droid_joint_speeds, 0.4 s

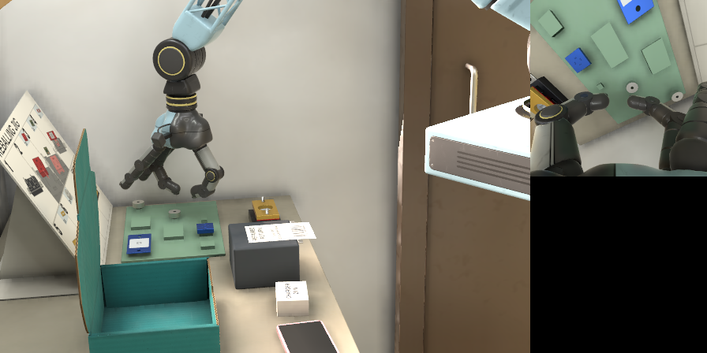R joints -33 46 -1 97 1 36 11, 660 372 62, 2 1 -100, 94 35 2, 27, tips 0 -27 158, 30 125 157, 0 24 160, -30 124 157. Torso joints 585. Camera -704 1350 642, 72 -62 -31, -66 -75 -3

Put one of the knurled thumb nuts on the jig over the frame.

[0.15, 0.16, 0.21, -0.19, -0.26, 0.03, -0.69, 0.82, 0.000, 0.000, 0.000, 0.000, 0.000, 0.000, 0.000, 0.000, 0.000, 0.000, 0.000, 0.000, 0.001]
